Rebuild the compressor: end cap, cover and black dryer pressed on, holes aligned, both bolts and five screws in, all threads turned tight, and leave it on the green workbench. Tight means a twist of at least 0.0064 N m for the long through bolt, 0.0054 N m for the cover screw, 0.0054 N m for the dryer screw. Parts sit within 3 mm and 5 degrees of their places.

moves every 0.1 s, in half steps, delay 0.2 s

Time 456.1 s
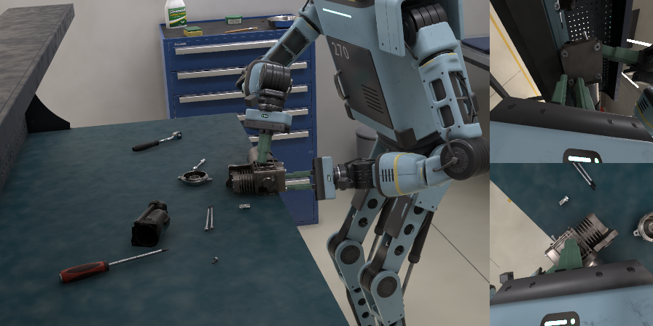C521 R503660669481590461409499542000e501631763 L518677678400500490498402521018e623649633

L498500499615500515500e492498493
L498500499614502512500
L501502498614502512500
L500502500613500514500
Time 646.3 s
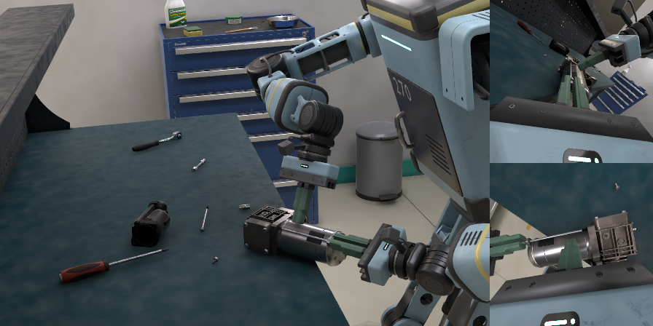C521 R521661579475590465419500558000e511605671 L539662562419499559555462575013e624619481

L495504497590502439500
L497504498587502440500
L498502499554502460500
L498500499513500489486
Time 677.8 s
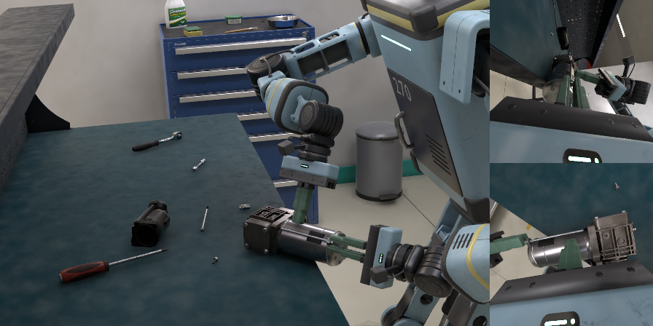C521 R521661579475590465419500558000e511605671 L538663561419498558524408531007e620618480

L499498502413500560500
L500500500445500537500
hold
hold
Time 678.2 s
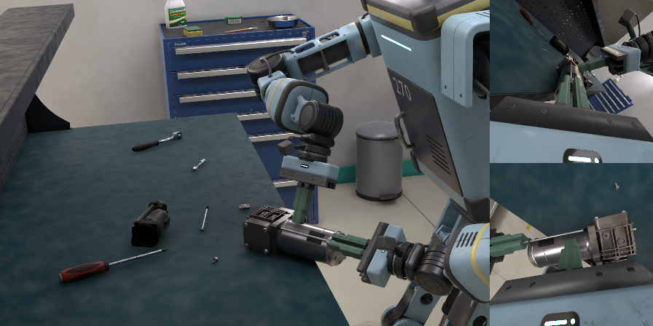C521 R521661579475590465419500558000e511605671 L538662562419499559554459574006e623619481

L497502498500500500500
L497502498505500496510
L498504496537500473507
L496504495574500451500
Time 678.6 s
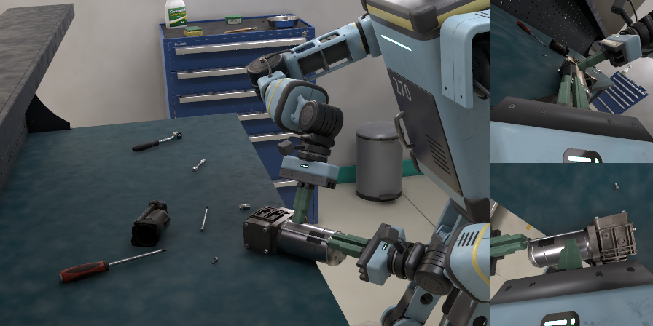C521 R521661579475590465419500558000e511605671 L538662562419498559555462575007e623619481

L495502497589502441500
L497504498583502443500
L498502496553500462500
L498502499515500490486
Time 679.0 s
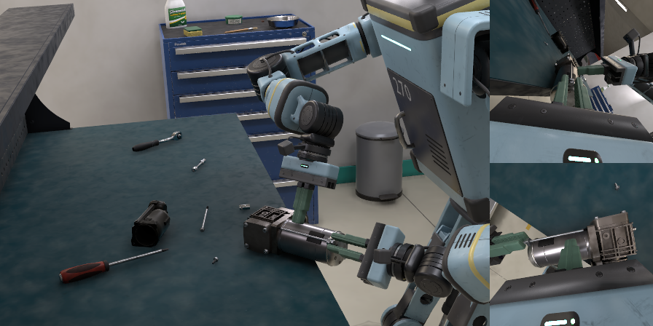C521 R521661579475590465419500558000e511605671 L538663561419498559536420547013e620618480

L499500502465500523500
L501498503426500549500
L501498503409498562500
L499498502413498560500
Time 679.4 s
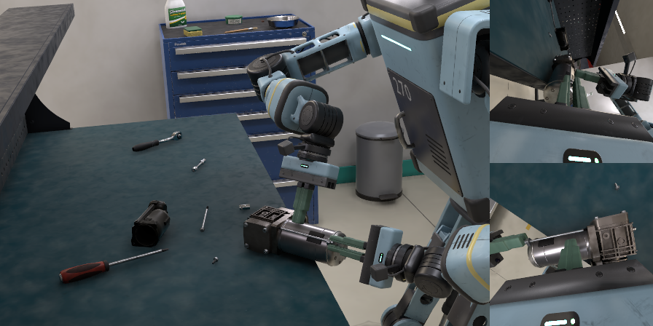C521 R521661579475590465419500558000e511605671 L538663561419499558533416544007e620618480

L500500500445500537500
L498502499485500510510
L497504498534500478507
L496504495574500451500
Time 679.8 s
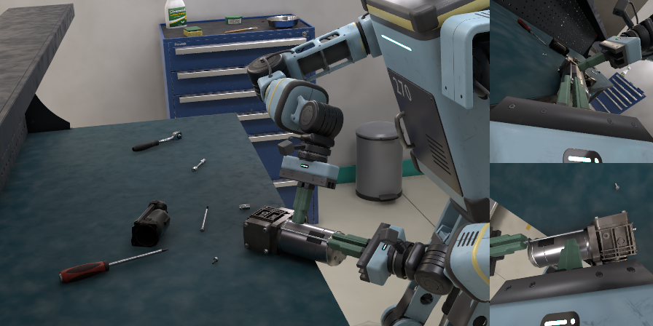C521 R521661579475590465419500558000e511605671 L538662562419499559555462575006e623619481

L496502495590502439500
L497504498587502440500
L497504498556502461500
L498502499516500489486
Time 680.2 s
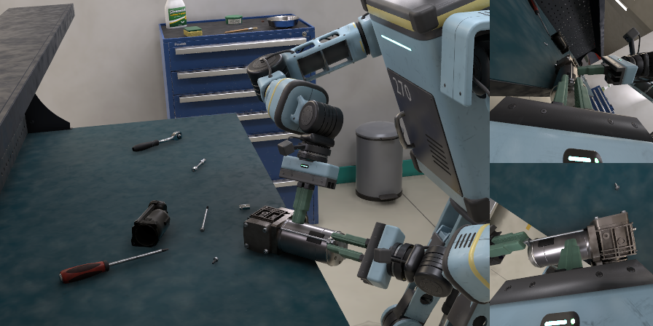C521 R521661579475590465419500558000e511605671 L538663561419498558532415541013e619618480

L500500500474500517500
L500498500442500538500
L500498500429498549500
L500500500433498546500
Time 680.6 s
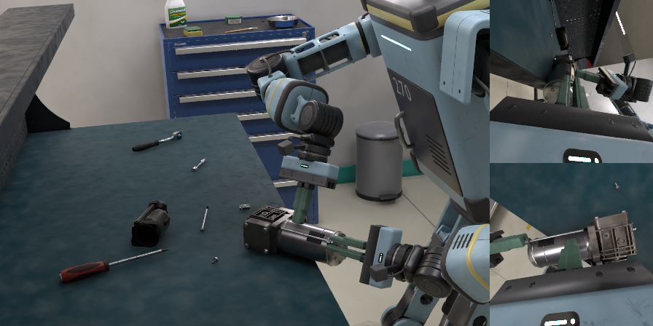C521 R521661579475590465419500558000e511605671 L538663561419499559530413540007e620618480

L500500500458500528500
L499502497485500510500
hold
hold
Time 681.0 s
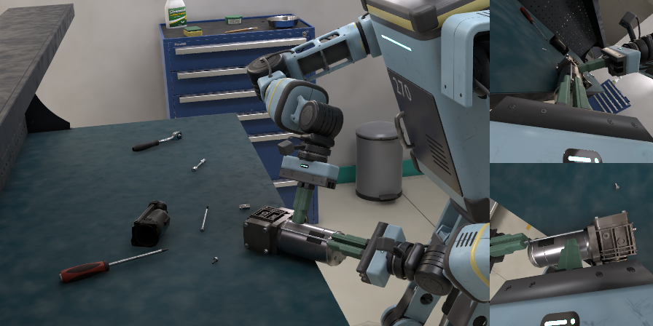C521 R521661579475590465419500558000e511605671 L538663562419499558549445568007e622619480

L498502496526500483510
L498504496553502466507
L498504496561502460500
L497502498556502461500
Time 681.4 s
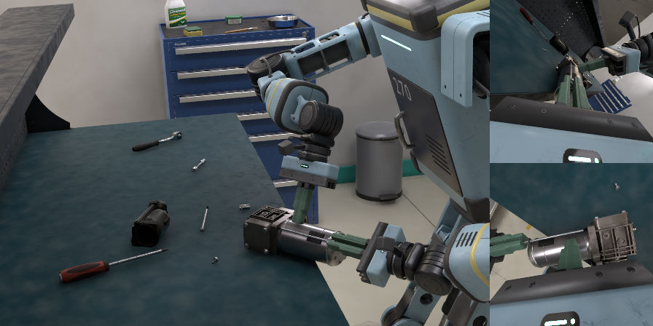C521 R521661579475590465419500558000e511605671 L538663562419498558545434560016e621618480

L498502499536500475500
L498502499509500493486
L500500500469500521500
L500498500435498543500
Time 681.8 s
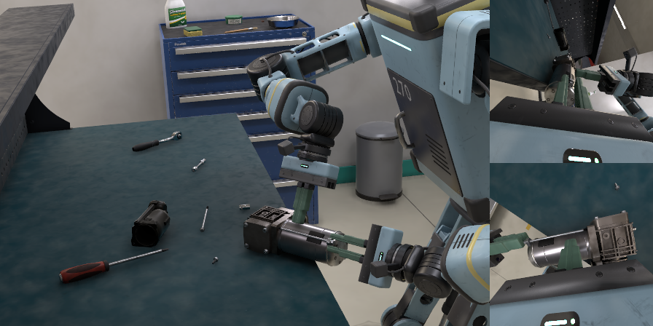C521 R521661579475590465419500558000e511605671 L538663561419498558527410534008e619618480

L499498502422498553500
L501500503424500553500
L500502500452500534500
L498502499488500509510
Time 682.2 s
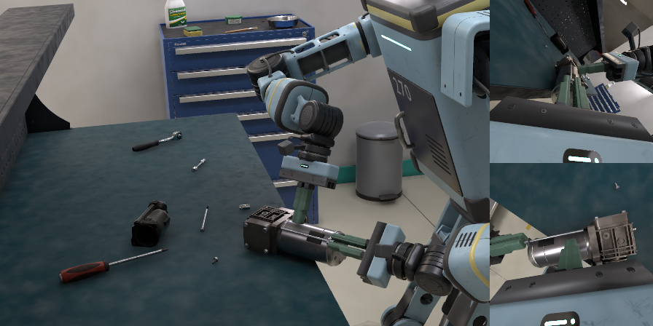C521 R521661579475590465419500558000e511605671 L538662562419498558547440564007e622618480

L498502496528500480507
L496502495564500455500
L495502497579502445500
L497504498576502447500
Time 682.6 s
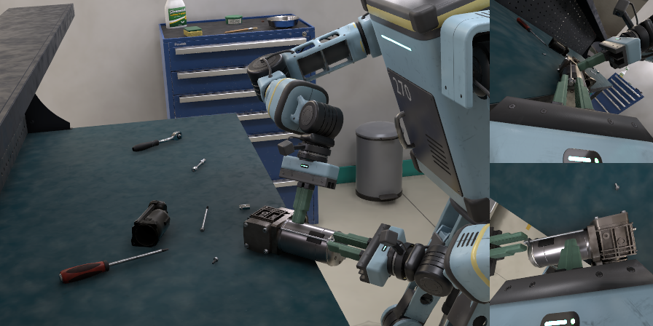C521 R521661579475590465419500558000e511605671 L538663562419498559550445567013e621618480

L498504496548500466500
L498502499514500492486
L500500500467500524500
L501498503425498551500
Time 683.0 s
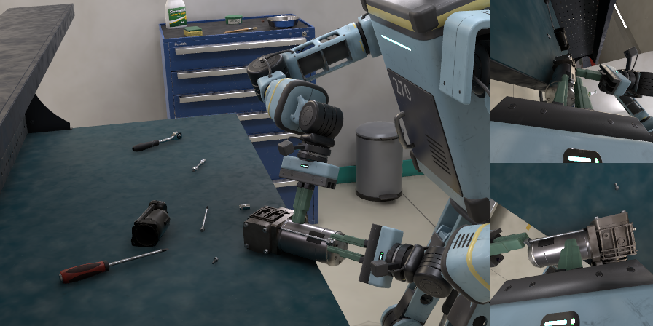C521 R521661579475590465419500558000e511605671 L538663561419498559527410534008e619618480

L501498503409498562500
L501500503413498560500
L500500500445498537500
hold
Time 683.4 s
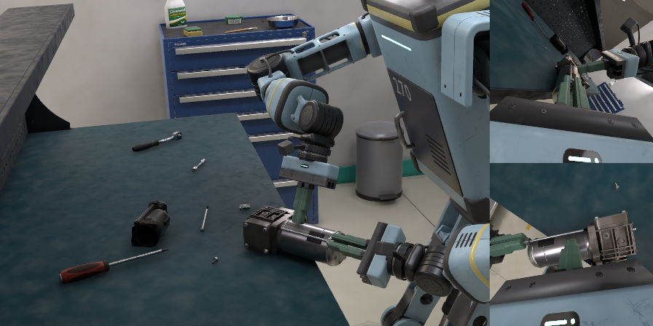C521 R521661579475590465419500558000e511605671 L538662562419498559553455572006e623619481

hold
hold
L497502498499500502510
L497502498499500502508
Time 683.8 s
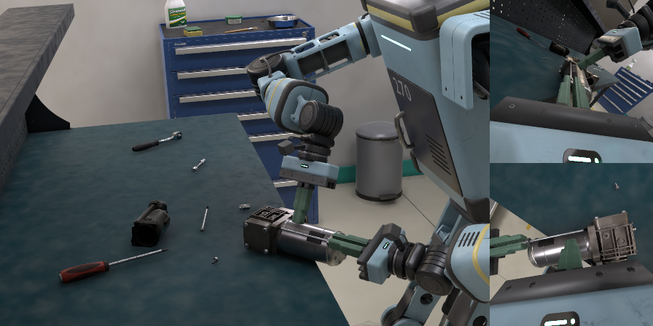C521 R521661579475590465419500558000e511605671 L539662562419498558556472578006e623619481

L498500499
hold
hold
hold
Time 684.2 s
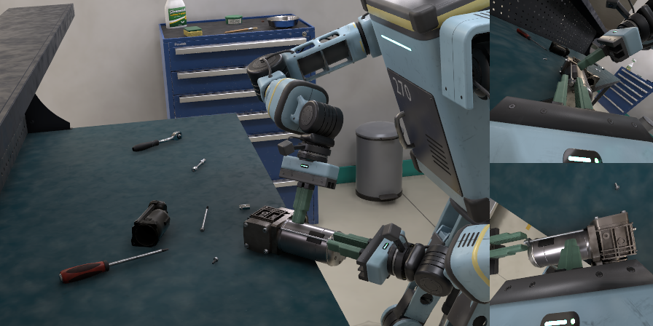C521 R521661579475590465419500558000e511605671 L538662562419498558557473578014e623619481

R491472507504498498540 L519502483
R478428517508494498500 L536500468500500500503
R448418536513486498500 L526490457496500502500
R420446559521476496500 L503482448491500504500
R402472570525470494500 L472470434487500506500
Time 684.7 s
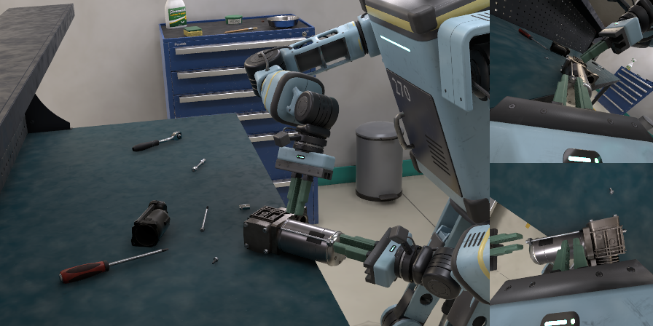C521 R518651582477592467416498555023e508597675 L543662557419498558557473578017e625613478

R399490572526470492500 L447460424485500510500
R399510572523470493500 L438456421482500510500
R400526571523468493500 L436454420482498510500
R404544571521468492500 L438454421482498510500
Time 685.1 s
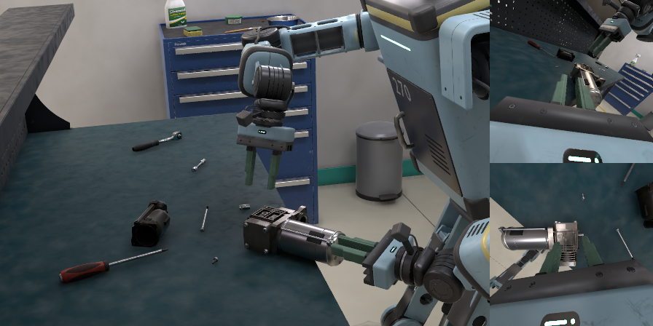C521 R497645598487597480406495535040e507588686 L535655542419499559558485580017e621601473

R409556567520470491500 L442458426483498509500
R415570564518472490500 L465474453
R425572555514474492500 L489492484
R456546534509484496500 L500500500499500502500
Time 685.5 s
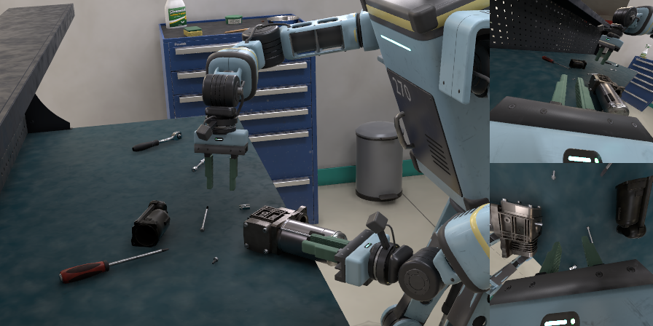C521 R476655613498600492401499512040e508591687 L522645526419501558558499581017e619593471

R487516511 L502500501
hold
hold
R500500500
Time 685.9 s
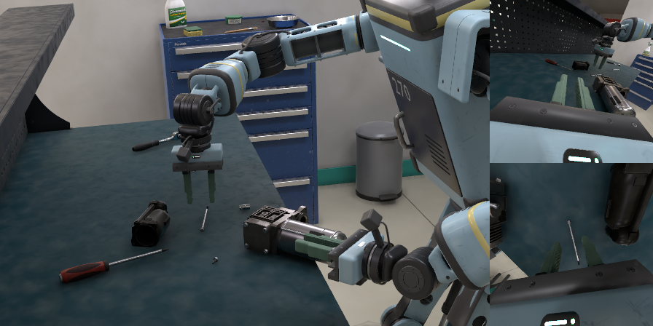C521 R468664619501600497400501502040e508594684 L522645526419501558558500581017e619593471

hold
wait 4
L501502503
hold
hold
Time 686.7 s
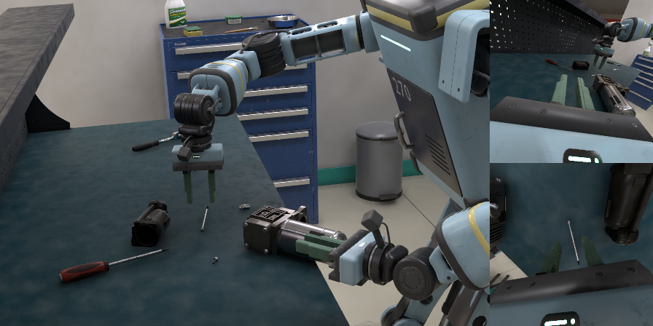C521 R468663619501600497400501503040e508593685 L522645526419501558558500581017e619593471

hold
R501532498500500500473
R502562497499502502500
R502568497
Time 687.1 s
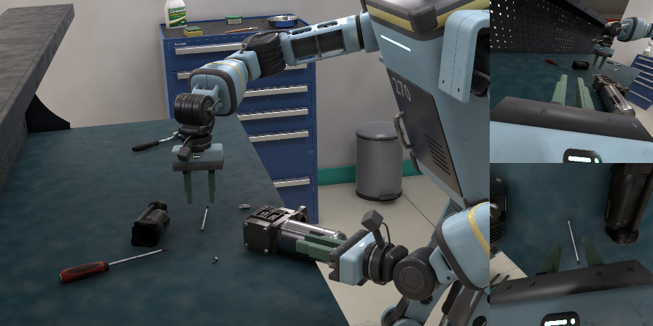C521 R468666619501600497400501503040e508595684 L522645526419500558558500581017e619593471

R498550499
R500528500
hold
hold
